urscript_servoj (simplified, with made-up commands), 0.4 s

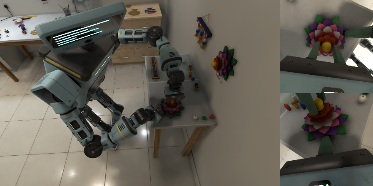R joints 56 23 -44 106 -135 58 -8, 533 -16 25, 43 65 -62, 84 -55 0, 0. L joints 124 13 -112 74 -76 70 -7, 580 58 80, 2 -5 -100, -90 -44 0, 40. Torso joints 406. Base. Camera 606 -534 881, -24 58 -78, 94 33 -5
right: servoj([0.9779, 0.4079, -0.7602, 1.8442, -2.3509, 1.0171, -0.1431])
right: rq_move(255)
left: servoj([2.1685, 0.2294, -1.9529, 1.2880, -1.3281, 1.2274, -0.1207])
left: rq_move(162)
set_torso([0.406])
set_base([0.000, 0.000, 0.0000])

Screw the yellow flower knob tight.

right: servoj([0.9776, 0.4057, -0.7650, 1.8336, -2.3516, 1.0200, -0.1456])
left: servoj([2.1688, 0.1927, -1.9618, 1.2421, -1.3169, 1.2773, -0.1317])
set_base([0.000, 0.000, 0.0001])
